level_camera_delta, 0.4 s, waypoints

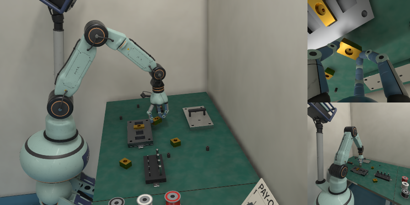R -23 752 1424, -1 100 1, 80 0 60, 31, tips 0 -55 146, 7 5 144, -5 5 146. Base. Camera 817, -3 42 91, 100 7 0

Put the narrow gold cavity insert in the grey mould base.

R445495411499538501485t500519498i487490491m512485490 B500500500
